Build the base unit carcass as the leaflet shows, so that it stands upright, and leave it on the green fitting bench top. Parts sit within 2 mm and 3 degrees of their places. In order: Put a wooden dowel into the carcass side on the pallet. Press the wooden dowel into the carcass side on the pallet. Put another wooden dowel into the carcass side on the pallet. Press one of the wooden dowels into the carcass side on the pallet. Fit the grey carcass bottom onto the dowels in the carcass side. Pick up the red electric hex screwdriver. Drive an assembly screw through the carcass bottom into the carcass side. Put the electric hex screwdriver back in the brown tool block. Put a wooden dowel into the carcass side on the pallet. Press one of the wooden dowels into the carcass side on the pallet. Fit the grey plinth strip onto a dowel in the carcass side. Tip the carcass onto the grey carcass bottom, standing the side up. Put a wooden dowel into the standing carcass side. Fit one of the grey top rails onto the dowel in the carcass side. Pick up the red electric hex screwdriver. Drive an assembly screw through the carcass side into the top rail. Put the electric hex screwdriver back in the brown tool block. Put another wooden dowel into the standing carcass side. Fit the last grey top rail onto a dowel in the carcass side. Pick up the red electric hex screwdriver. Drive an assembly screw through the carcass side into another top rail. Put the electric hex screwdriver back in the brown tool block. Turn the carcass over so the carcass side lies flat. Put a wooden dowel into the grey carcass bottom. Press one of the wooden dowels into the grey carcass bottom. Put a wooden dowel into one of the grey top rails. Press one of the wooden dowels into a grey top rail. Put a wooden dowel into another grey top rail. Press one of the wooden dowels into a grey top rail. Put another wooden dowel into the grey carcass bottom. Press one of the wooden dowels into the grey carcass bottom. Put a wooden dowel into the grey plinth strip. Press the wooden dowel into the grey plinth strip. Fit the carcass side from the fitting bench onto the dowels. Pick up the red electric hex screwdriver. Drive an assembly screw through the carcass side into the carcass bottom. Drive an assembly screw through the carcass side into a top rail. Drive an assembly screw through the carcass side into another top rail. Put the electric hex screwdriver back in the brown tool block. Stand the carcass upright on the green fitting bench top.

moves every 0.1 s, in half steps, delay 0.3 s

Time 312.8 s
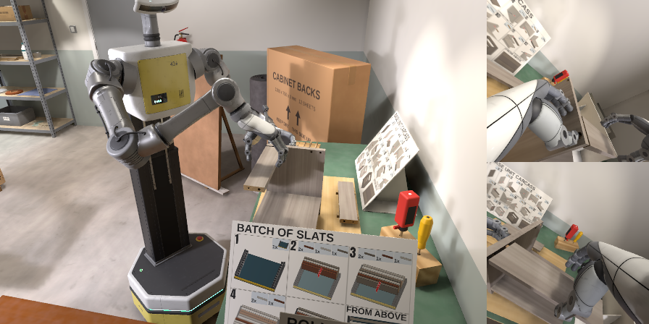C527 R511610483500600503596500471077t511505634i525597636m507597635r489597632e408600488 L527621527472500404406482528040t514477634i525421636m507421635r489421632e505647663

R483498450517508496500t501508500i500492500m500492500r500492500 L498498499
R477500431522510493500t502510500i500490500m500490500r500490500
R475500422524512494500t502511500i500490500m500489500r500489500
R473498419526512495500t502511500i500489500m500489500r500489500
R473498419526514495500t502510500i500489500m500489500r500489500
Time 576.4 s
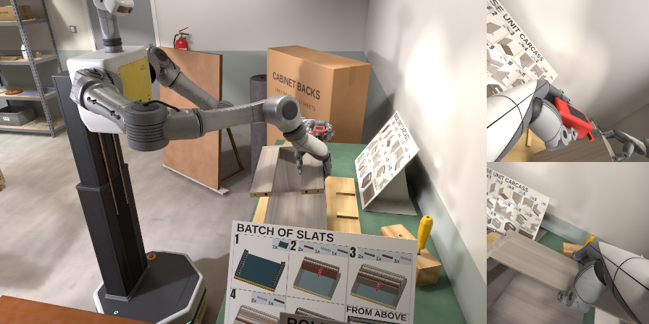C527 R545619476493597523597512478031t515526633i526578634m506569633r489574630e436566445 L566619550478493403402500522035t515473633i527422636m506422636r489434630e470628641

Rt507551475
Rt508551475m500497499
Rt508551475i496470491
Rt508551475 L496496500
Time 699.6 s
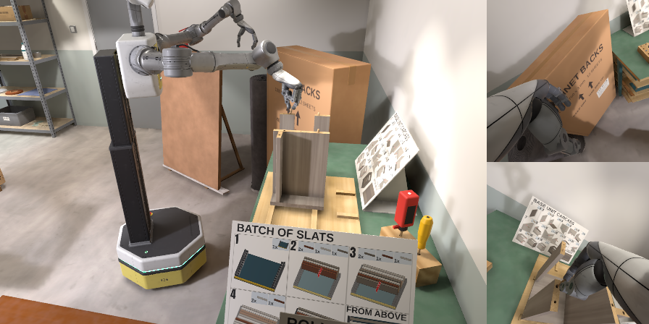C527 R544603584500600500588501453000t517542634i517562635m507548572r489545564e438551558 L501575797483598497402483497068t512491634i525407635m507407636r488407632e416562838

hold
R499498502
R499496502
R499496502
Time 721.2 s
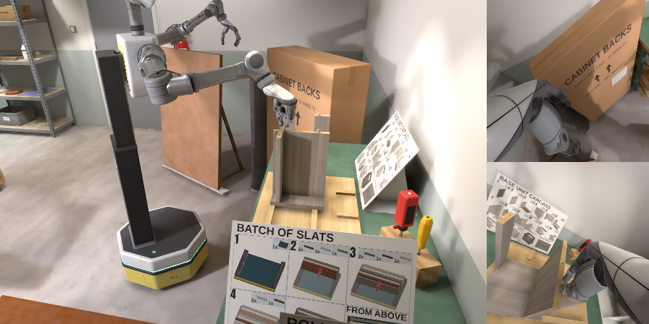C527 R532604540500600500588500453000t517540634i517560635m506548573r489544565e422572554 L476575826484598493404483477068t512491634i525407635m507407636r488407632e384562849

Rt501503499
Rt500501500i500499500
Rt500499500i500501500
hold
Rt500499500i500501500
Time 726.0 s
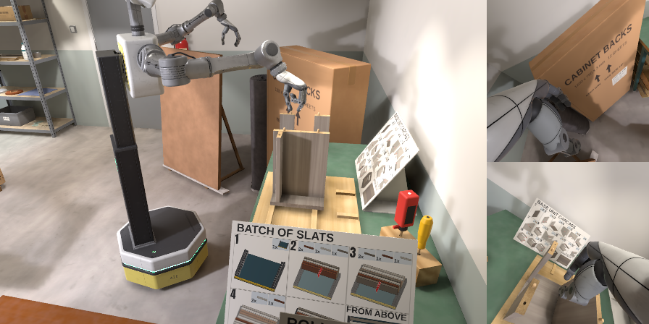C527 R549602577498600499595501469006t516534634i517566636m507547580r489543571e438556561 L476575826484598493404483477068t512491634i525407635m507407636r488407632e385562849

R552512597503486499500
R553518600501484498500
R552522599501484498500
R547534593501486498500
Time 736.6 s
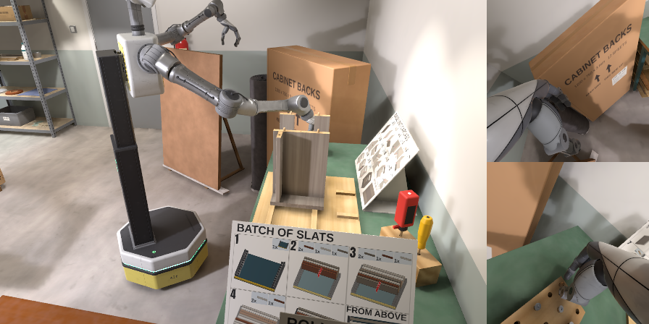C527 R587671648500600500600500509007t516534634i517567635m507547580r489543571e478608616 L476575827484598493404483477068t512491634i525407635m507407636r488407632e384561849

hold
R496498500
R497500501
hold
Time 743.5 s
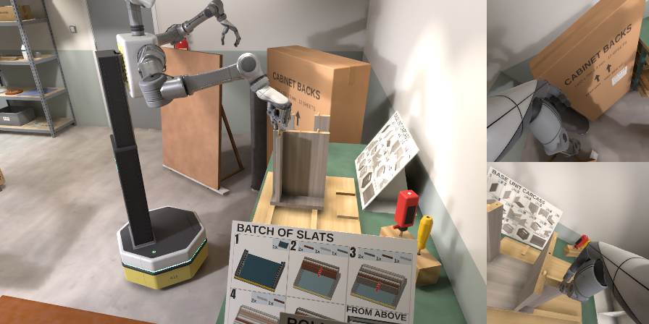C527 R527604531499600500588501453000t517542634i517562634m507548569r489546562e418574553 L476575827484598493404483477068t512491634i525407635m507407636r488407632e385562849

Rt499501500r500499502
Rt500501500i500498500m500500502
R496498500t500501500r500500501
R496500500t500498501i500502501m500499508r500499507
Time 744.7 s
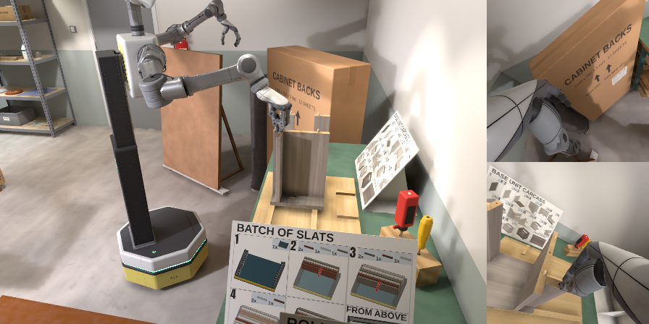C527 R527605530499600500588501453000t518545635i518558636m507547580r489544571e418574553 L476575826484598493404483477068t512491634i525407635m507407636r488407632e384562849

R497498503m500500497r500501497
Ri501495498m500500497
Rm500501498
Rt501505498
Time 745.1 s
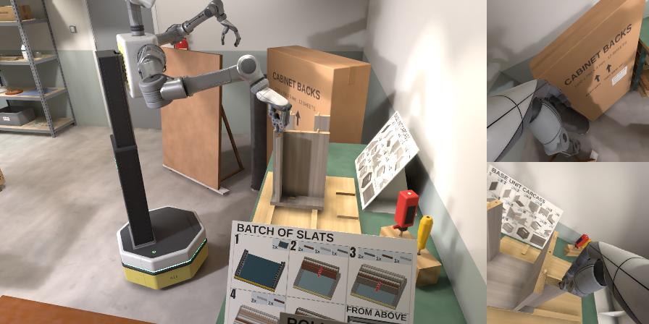C527 R526605530499600500588501453000t518545634i518558636m507547576r489544567e418574553 L476575826484598493404483477068t512491634i525407635m507407636r488407632e384562849

Rt501503499i500496499
Rt500498499i500501499m500500502r500499502
Rt499491500i499507500m500499505r500499504
Rt498489500i498510500m500500506r500499505
hold
Ri499504500
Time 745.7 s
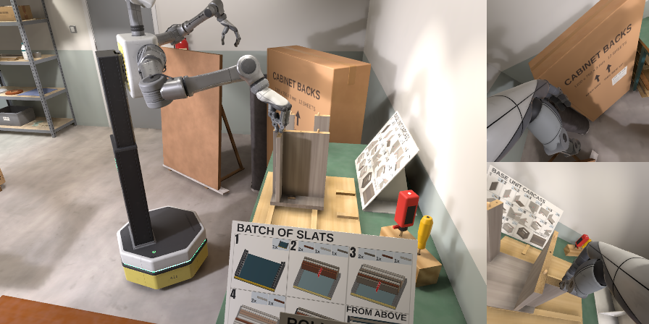C527 R526605530499600500588501453000t517544634i518558635m507547575r489544567e418575553 L476575826484598493404483477068t512491634i525407635m507407636r488407632e384562849

hold
hold
R497494501
R497488501
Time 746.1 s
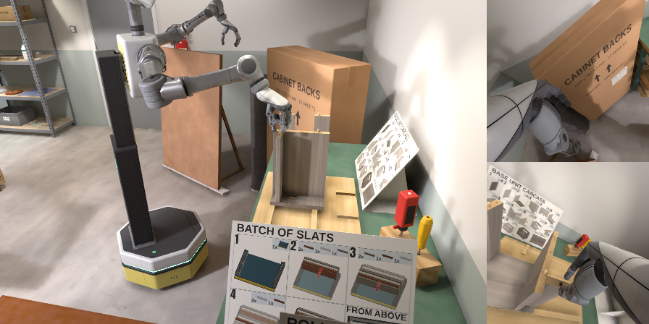C527 R526605530499600500588501453007t516534634i517567635m507548580r489543571e418575553 L476575826484598493404483477068t512491634i525407635m507407636r488407632e384562849

R496482500
R496476500
R492474503t500501500
R485478511
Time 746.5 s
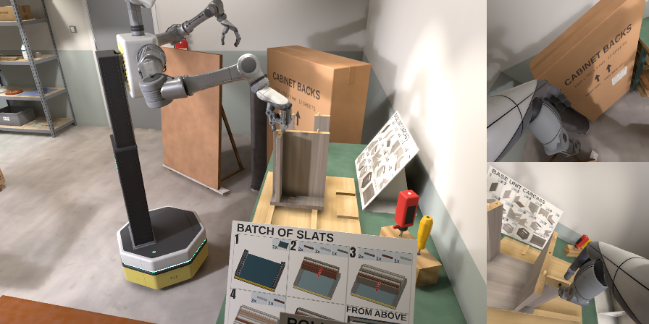C527 R526604530499600500588501453008t516534634i517567635m507548580r489543571e418574553 L476575826484598493404483477068t512491634i525407635m507407636r488407632e384562849

R479486515
R486496509
R494504504
R497508501
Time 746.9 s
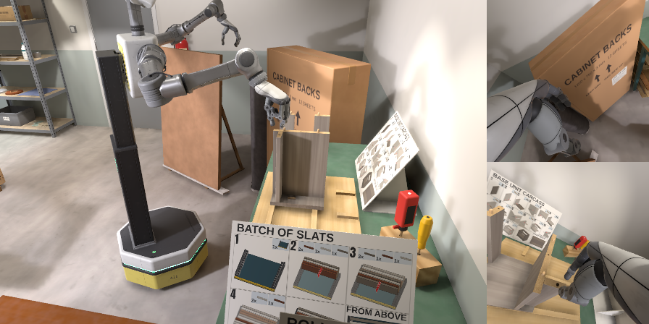C527 R524600532500600500588500453007t516535634i517567635m507548580r489543571e416574553 L476575827484598493404483477068t512491634i525407635m507407636r488407632e384562849

R497512501
R497516501
R497518503
R495518502
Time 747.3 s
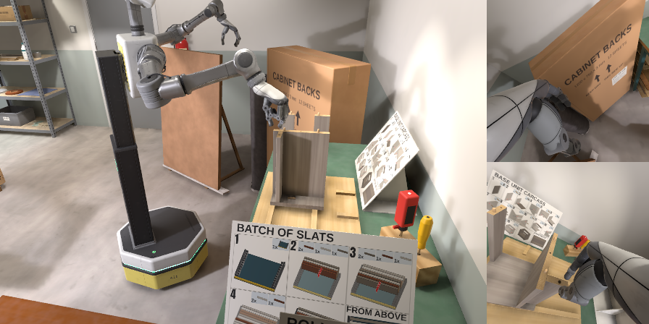C527 R524602532499600500588501453007t516535634i517567635m507548580r489543571e416575553 L476575826484598493404483477068t512491634i525407635m507407636r488407632e385562849

R496518500
R497520501
R497520501
R496522500
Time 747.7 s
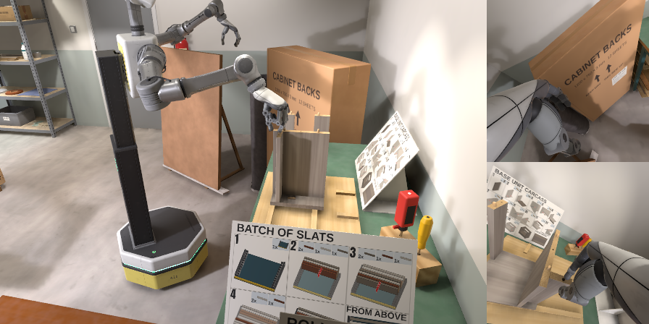C527 R524607532499600500588501453007t516535634i517567635m507548580r489543571e415577553 L476575826484598493404483477068t512491634i525407635m507407636r488407632e384562849

R496528500
hold
Ri499503502
R497522497i499504502
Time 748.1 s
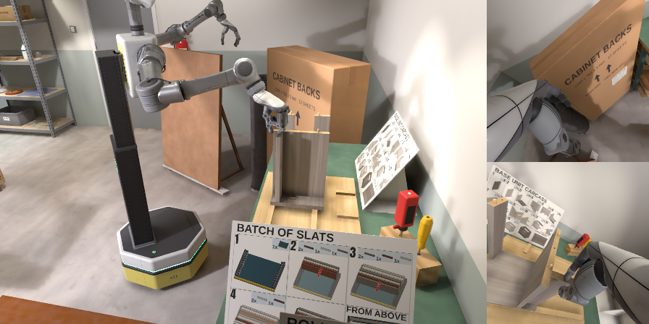C527 R524608533501600499588499453006t516535634i517565635m507548580r489543571e415578553 L475575827484598493404483477068t512491634i525407635m507407636r488407632e385562848

Ri499505502
Ri499507502
hold
R497514497i499508502
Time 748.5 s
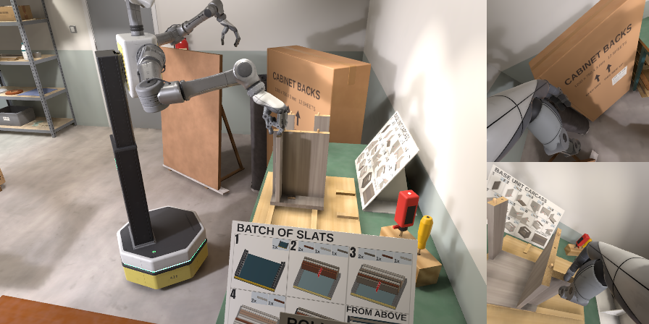C527 R524608533501600499588499453005t516535634i517564635m507548580r489543571e415579553 L476575827484598493404483477068t512491634i525407635m507407636r488407632e385562848

R497496497e503486499
R497474497i499508502e505474498
R496452499
R496442500i499502500
R492452503i500497499
R494466504
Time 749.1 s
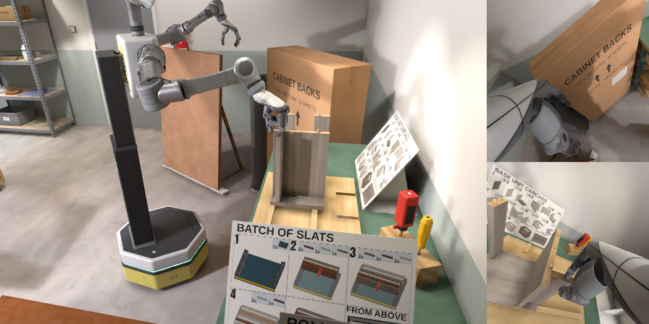C527 R524605532500600500588500453008t516535634i516571637m507548580r489543571e416575553 L477575826484598493404483477068t512491634i525407635m507407636r488407632e385562848

hold
Ri500499500
R498498499
hold
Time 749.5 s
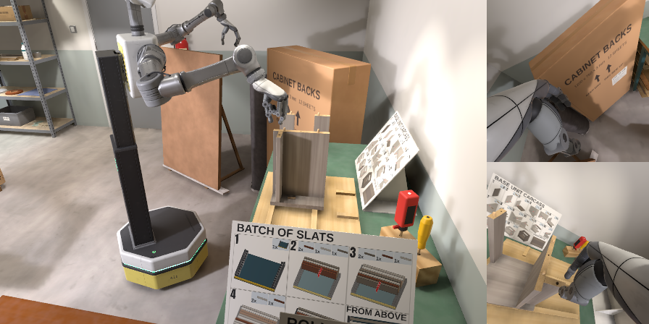C527 R524596533500600500588500453007t516535634i516569636m507548580r489543571e417572553 L476574827484598493404483477068t512491634i525407635m507407636r488407632e384562849

R495500502
R497510501
R500518500
R498514499
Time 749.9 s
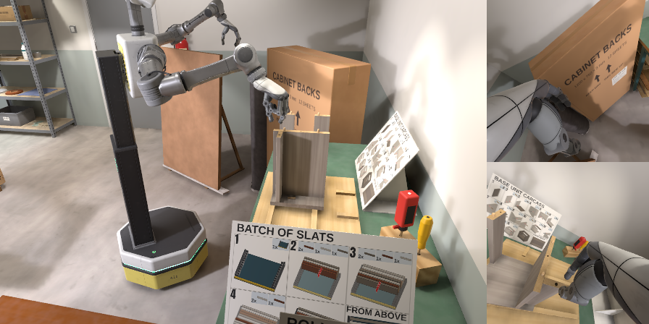C527 R524597532499600500588501453007t516535634i516568636m507548580r489543571e417572553 L476575826484598493404483477068t512491634i525407635m507407636r488407632e384562849

R498508499
R497506501
R495510502
R495516502
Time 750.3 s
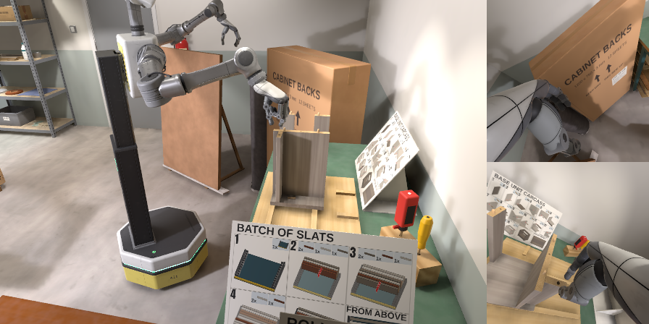C527 R524600532499600500588501453007t516535634i516568636m507548580r489543571e417574553 L476575826484598493404483477068t512491634i525407635m507407636r488407632e385562849

R497518501
R497520501
R496520500
R497520501
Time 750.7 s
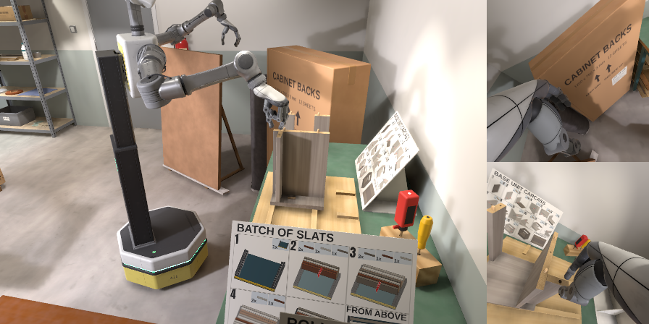C527 R524603532499600500588501453007t516535634i516568636m507548580r489543571e416575553 L476575827484598493404483477068t512491634i525407635m507407636r488407632e384562849

R497518503
R495526502
R496532500
hold
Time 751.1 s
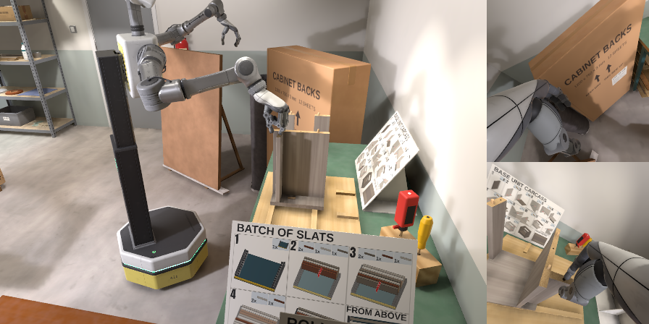C527 R524607532500600500588500453007t516535634i516567636m507548580r489543571e415577553 L476574827484598493404483477068t512491634i525407635m507407636r488407632e385562849

Ri500499500
hold
hold
hold
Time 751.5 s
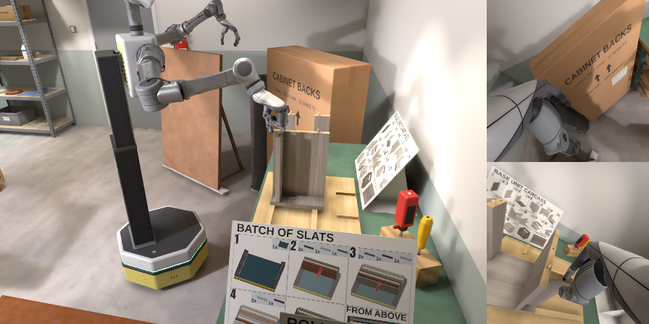C527 R524607532502600499588498453007t516535634i516568636m507548580r489543571e415578553 L475575827484598493404483477068t512491634i525407635m507407636r488407632e385562848

R496510500
R496488500e507480498
R498464499i500499500e507470498
R496446500
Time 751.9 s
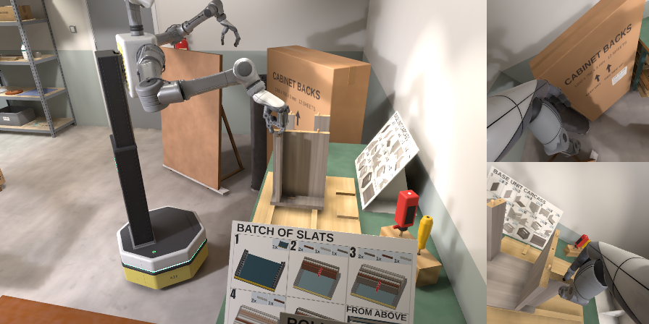C527 R524607532502600499588498453007t516535634i516567635m507548580r489543571e415578553 L476575827484598493404483477068t512491634i525407635m507407636r488407632e385562848

R492448503i500501500
R492460503
R496476500
hold
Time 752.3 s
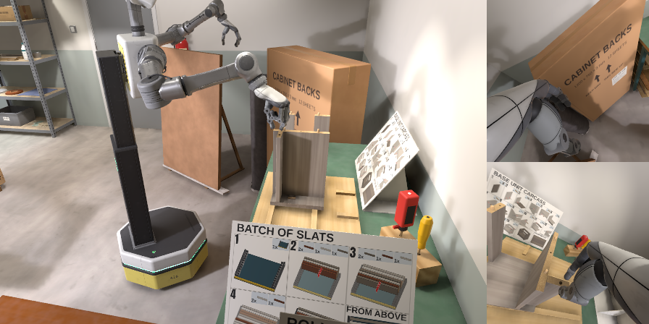C527 R525600532500600500588500453006t516535634i517567636m507548580r489543571e417573553 L477575826484598493404483476068t512491634i525407635m507407636r488407632e385562849

hold
R497500501
hold
hold
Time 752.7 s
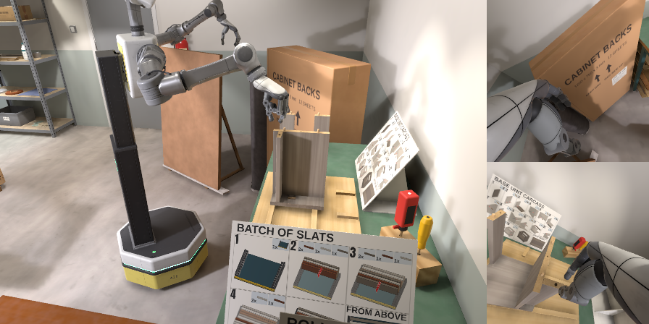C527 R524596532499600500588501453007t516535634i517568636m507548580r489543571e417572553 L476575827484598493404483477068t512491634i525407635m507407636r488407632e385562848

R495496502
R495496502
R495498502
hold
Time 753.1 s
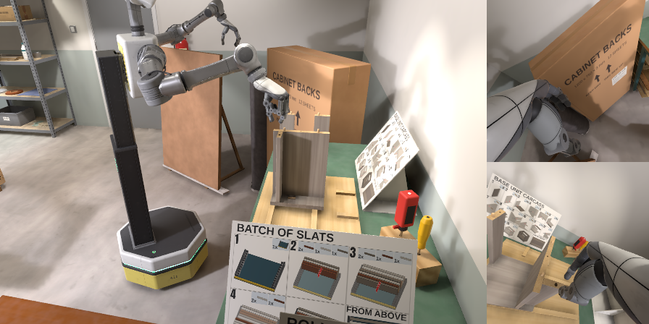C527 R524597532499600500588501453007t516535634i517568636m507548580r489543571e417572553 L476574827484598493404483477068t512491634i525407635m507407636r488407632e384562849

hold
hold
R497508503
R497518503
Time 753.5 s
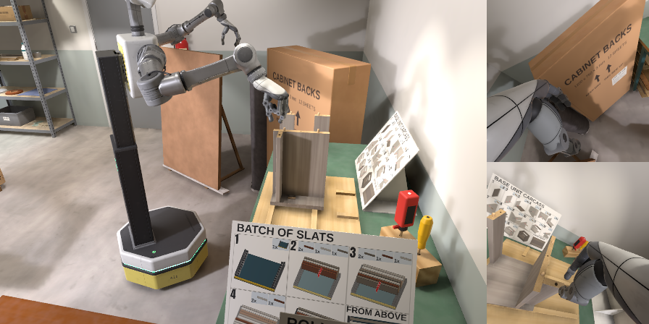C527 R524597532499600500588501453007t516535634i517568636m507548580r489543571e417572553 L476575826484598493404483477068t512491634i525407635m507407636r488407632e385562849

R497514501
R497508501
R496508500
R496508500
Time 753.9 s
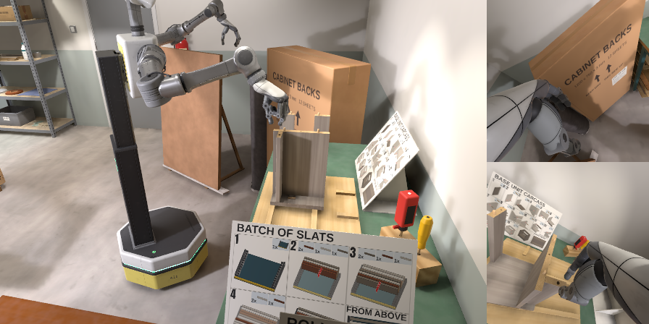C527 R524600532499600500588501453007t516535634i517568636m507548580r489543571e416573553 L476575826484598493404483477068t512491634i525407635m507407636r488407632e385562849

R497512501
R497518503
R497520501
R497520501
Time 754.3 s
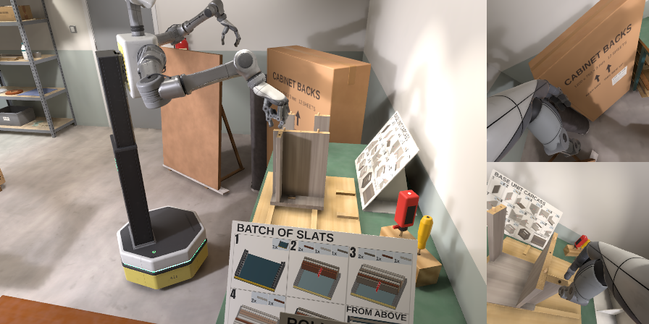C527 R524602532499600500588501453007t516535634i517568636m507548580r489543571e416575553 L476575826484598493404483477068t512491634i525407635m507407636r488407632e385562849

R496520500
R496520500
R495522502
R496528500
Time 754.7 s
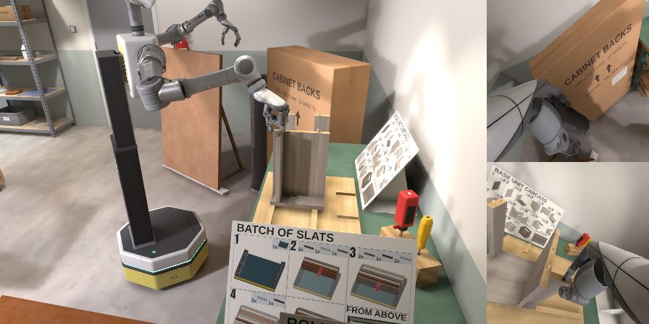C527 R524607532499600500588501453007t516535634i517567635m507548580r489543571e415577553 L476575826484598493404483477068t512491634i525407635m507407636r488407632e385562849

R496530499
hold
hold
R496530499
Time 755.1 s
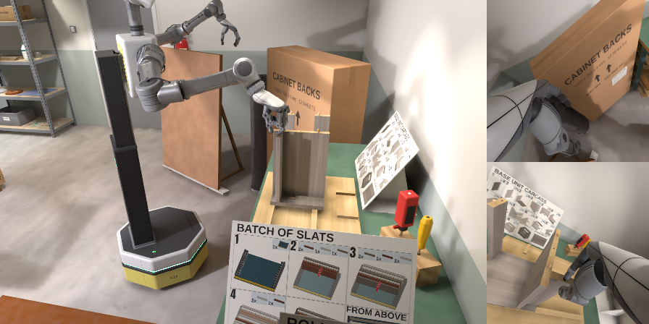C527 R524608533502600499588498453006t516535634i517567635m507548580r489543571e415578553 L475575827484598493404483477068t512491634i525407635m507407636r488407632e385562848

hold
hold
R496508499i500502502e503486499
R496486499
R496464499i500501501
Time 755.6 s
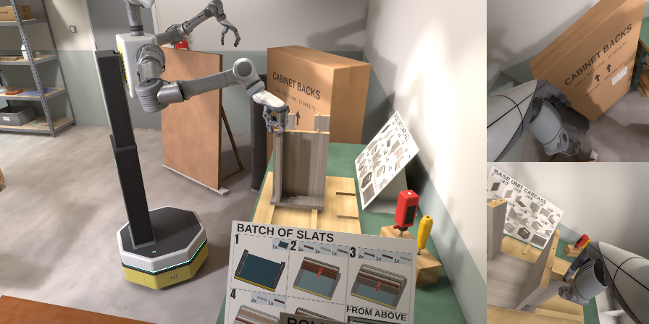C527 R524608533502600499588498453006t516535634i517566635m507548580r489543571e415578553 L476575827484598493404483477068t512491634i525407635m507407636r488407632e385562848

R496446500
R492448503i500499499
R492460503
R497476501
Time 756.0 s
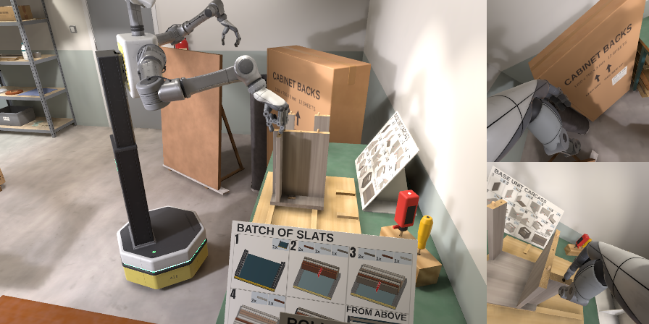C527 R525603532500600500588500453007t516535634i517568637m507548580r489543571e416574553 L477575826484598493404483476068t512491634i525407635m507407636r488407632e385562848

R500492500
hold
hold
hold
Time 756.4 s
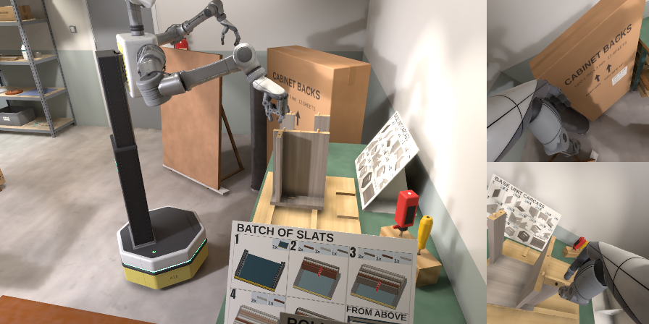C527 R524596532500600500588501453006t516535634i517567636m507548580r489543571e417572553 L476574827484598493404483477068t512491634i525407635m507407636r488407632e385562849

hold
R495482502
R497468503
R497468501
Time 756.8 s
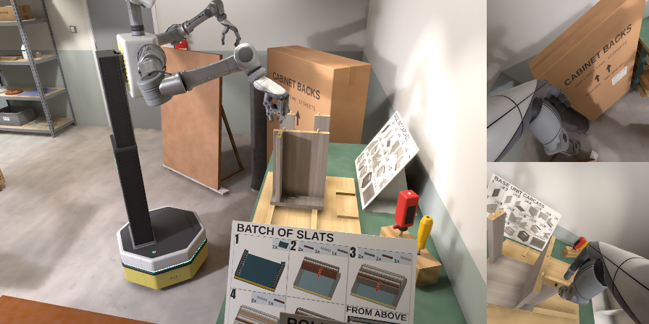C527 R524597532499600500588501453006t516535634i517567636m507548580r489543571e417572553 L476574826484598493404483477068t512491634i525407635m507407636r488407632e384562849

R497476501
R497486501
R496492500
hold
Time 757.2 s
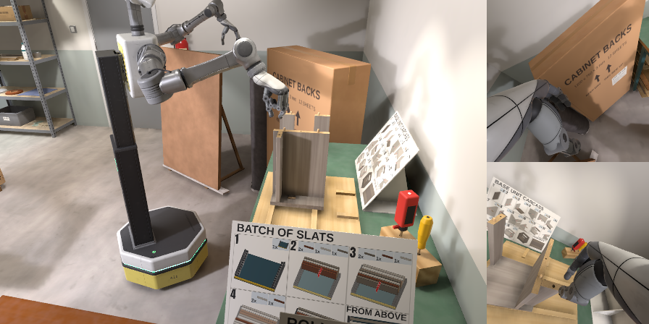C527 R524591532499600500588501453006t516535634i517567636m507548580r489543571e418570553 L476575827484598493404483477068t512491634i525407635m507407636r488407632e384562849

hold
hold
hold
R497498501
hold
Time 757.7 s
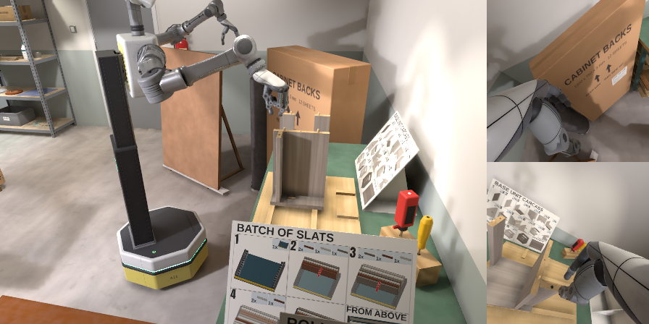C527 R524590532499600500588501453006t516535634i517567636m507548580r489543571e418570553 L476575826484598493404483477068t512491634i525407635m507407636r488407632e384562849

hold
R497496501
B497496500
B491488500
B485480500
B480472500
B475465499
B470459499
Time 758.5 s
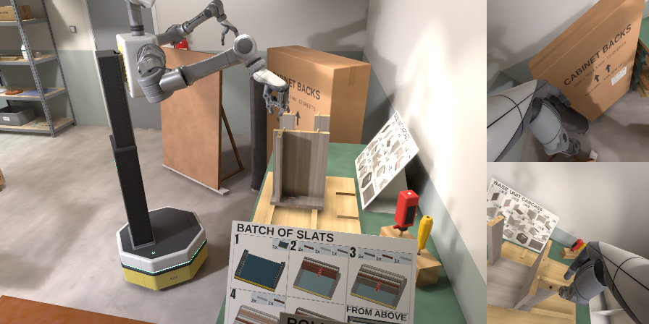C527 R524590530499600500588500453006t516535634i517567636m507548580r489543571e417570547 L475575824484598493404482477068t512491634i525407635m507407636r488407632e383562843

B467454499
B464450499
B462447499
B461446500
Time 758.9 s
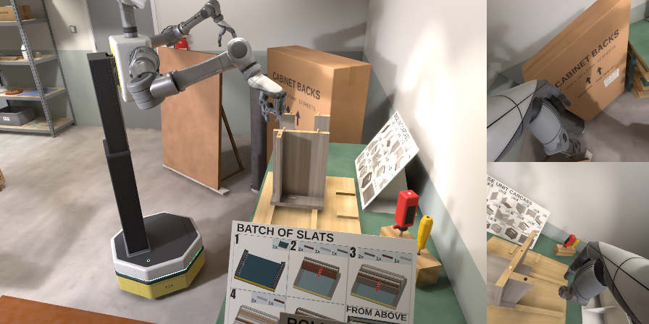C527 R518590508499600500588501453006t516535634i517567636m507548580r489543571e412570526 L471575803484598493404483477068t512491634i525407635m507407636r488407632e379562821

B461446500
B462448499
B464451499
B467455499
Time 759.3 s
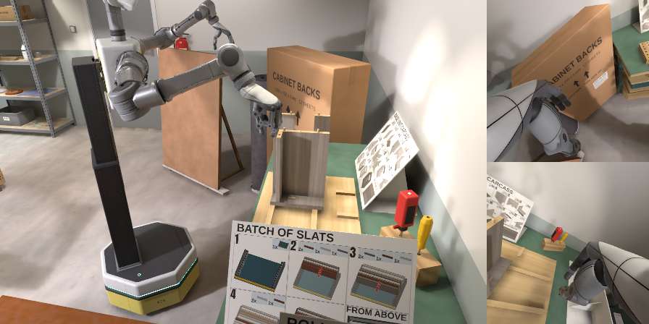C527 R512590479499600500588501453006t516535634i517567636m507548580r489543571e406570498 L465574774484598493404483477068t512491634i525407635m507407636r488407632e373562793

B471459499
B475465499
B481473500
B486481500
